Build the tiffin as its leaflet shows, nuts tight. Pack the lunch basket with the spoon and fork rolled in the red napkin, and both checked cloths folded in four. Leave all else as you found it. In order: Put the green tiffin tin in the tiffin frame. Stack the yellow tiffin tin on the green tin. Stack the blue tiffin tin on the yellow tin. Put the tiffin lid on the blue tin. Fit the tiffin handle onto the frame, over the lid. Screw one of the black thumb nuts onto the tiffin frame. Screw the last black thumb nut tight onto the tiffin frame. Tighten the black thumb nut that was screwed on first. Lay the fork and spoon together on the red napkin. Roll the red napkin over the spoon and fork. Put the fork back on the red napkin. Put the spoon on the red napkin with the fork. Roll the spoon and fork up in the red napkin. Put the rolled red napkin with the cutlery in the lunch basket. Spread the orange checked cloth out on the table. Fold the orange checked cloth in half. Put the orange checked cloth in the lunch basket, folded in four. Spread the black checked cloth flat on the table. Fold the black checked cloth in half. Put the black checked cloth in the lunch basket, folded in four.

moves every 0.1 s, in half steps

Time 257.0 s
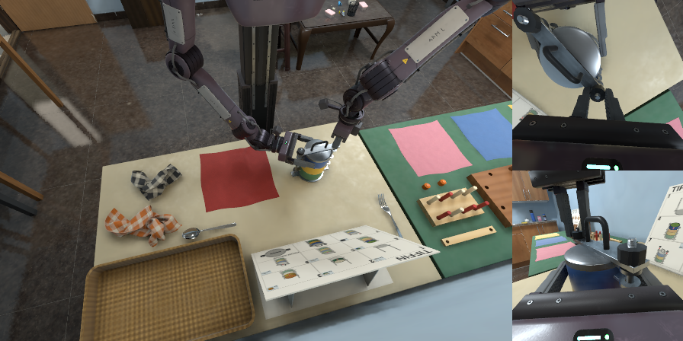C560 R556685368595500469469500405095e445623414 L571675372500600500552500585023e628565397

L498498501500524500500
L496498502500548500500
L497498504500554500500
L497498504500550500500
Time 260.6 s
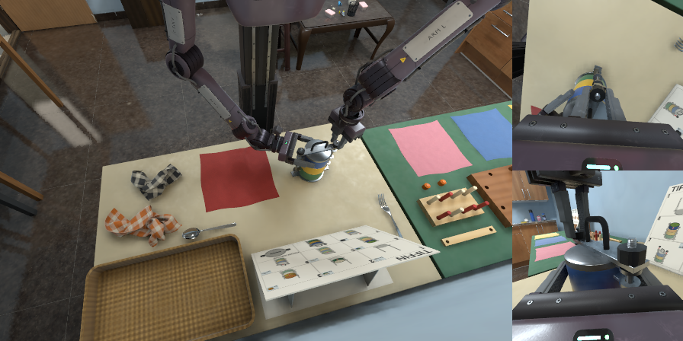C560 R556685368595500469469500405095e445623414 L571675372501600500548500412025e626559392

hold
L497498504498524501500e509512513
L497498504500546500500
L499498503500554500500
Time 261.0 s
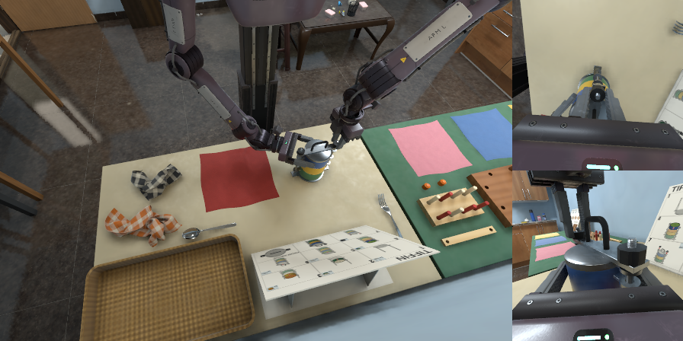C560 R556685368595500469469500405095e445623414 L571675372501600500527500404024e627561393

L496498502500552500500
L499498503500532500500
hold
hold
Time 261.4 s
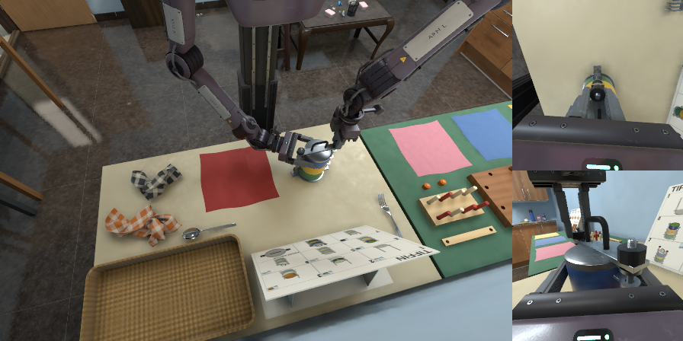C560 R556685368595500469469500405095e445623414 L571675372500600500509500400024e626559392

L499498503502526499500e504514509
L499498503502548499500
L497498504500556500500
L496498502500554500500
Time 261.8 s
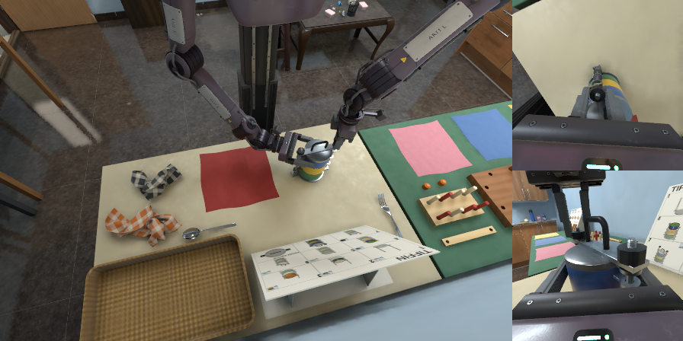C560 R556685368595500469469500405095e445623414 L571675372500600500476500403026e626560393

L497498504500532500500
L499498503500510500500
hold
hold
R498498501500498500515 L499498503500500500510
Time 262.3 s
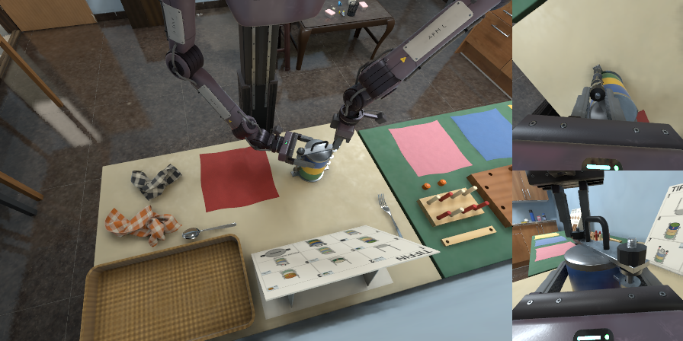C560 R556685368595500469469500405095e445623414 L571675372500600500467500406025e626559393

L499498503500500500508
hold
hold
R499500503500500500500
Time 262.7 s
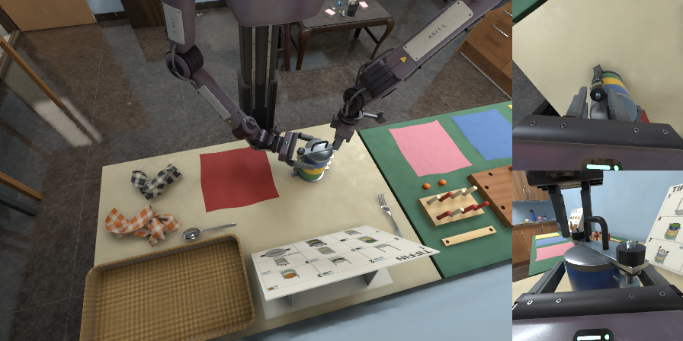C560 R556685368595500469469500405110e445623414 L571675372500600500467500406034e626559393

R499500503
hold
hold
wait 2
R478496509 L498486501
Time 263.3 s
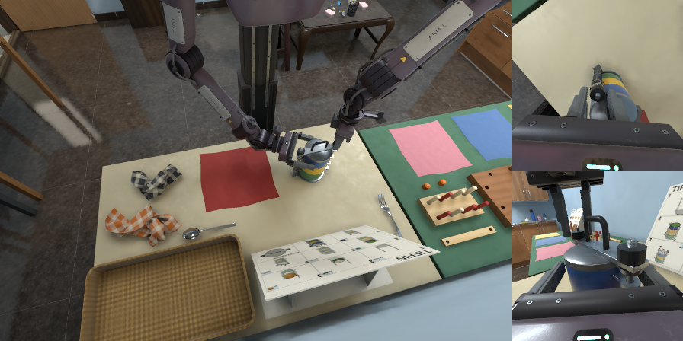C560 R556685368595500469469500405110e445623414 L571675372500600500467500406033e626559393

R456496515 L498472501
R446496518 L496468502
R449494519 L496468504
R451494518 L496468502
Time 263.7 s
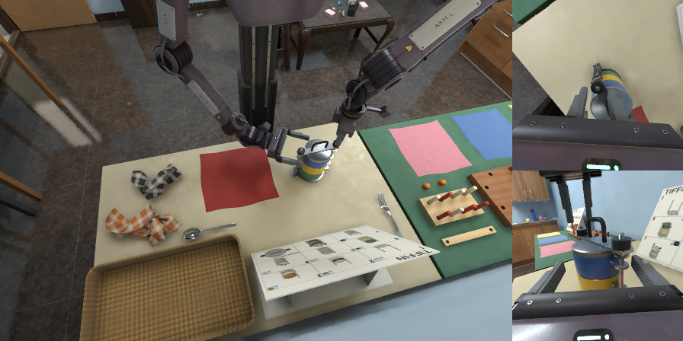C560 R545684372595501469469500405110e437620417 L571668372500600500467500406033e628556394

R452496515 L498470501
R452498515 L500470500
R454496516 L501470502
R472496511 L499480503
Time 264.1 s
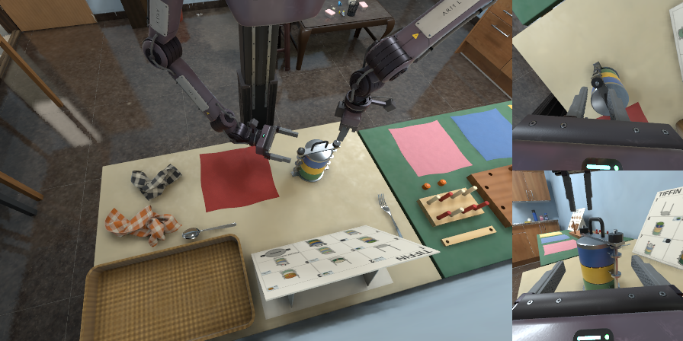C560 R535683375595501469469500405110e429617420 L571662372500600500467500406033e629553395

R491498504
hold
hold
hold
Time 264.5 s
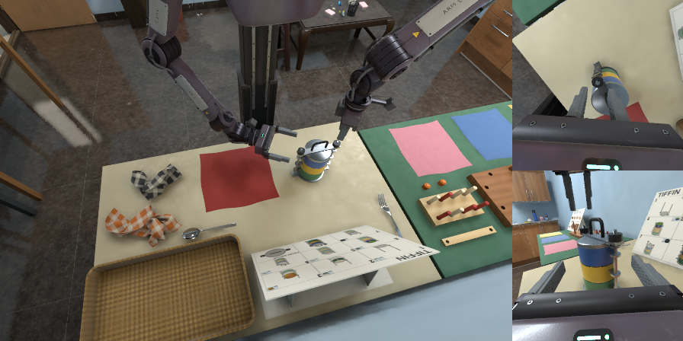C560 R535683375595500469469500405110e428617420 L571662372500600500467500406033e629552395

hold
R477496489502496508460 L511500490500488500507
R457494477503492519460 L525500479500474500500
R450492471503490523460 L531500473500468500500
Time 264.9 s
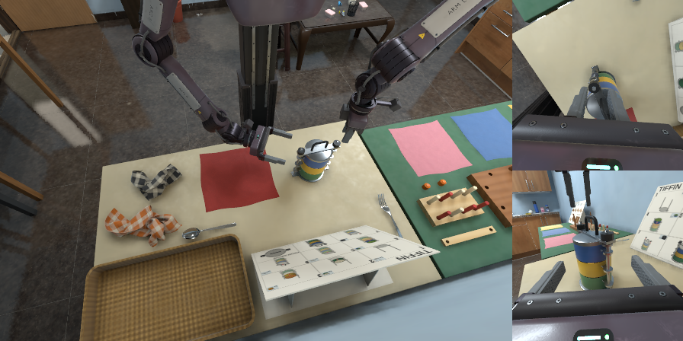C560 R529683371596510473473499404110e423614419 L575662369500600500479500402033e630552397

R452492470504490522500 L529500472500466500500
R452492470504492522460 L530500474499466498500
R452492470503492523460 L531500476499468498500
R451492473504490522466 L531500476500470500500
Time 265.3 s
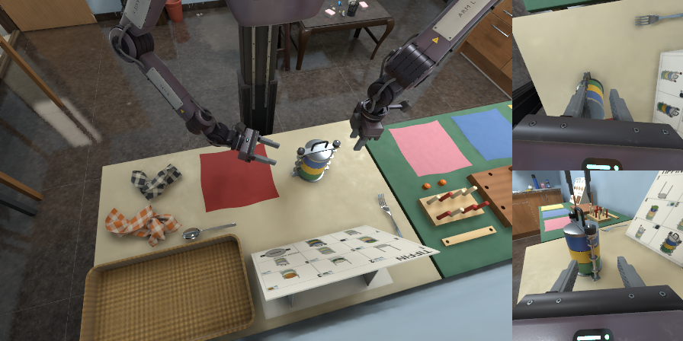C560 R518681365594528480480497402057e412607414 L582662363500600500505500400040e632552399

R451490473504490522500 L531500473500468500500
R451492473503492523500 L531500473500468500500
R451492473503492521500 L531500476500468500500
R450492471503490521500 L531500476498468501500
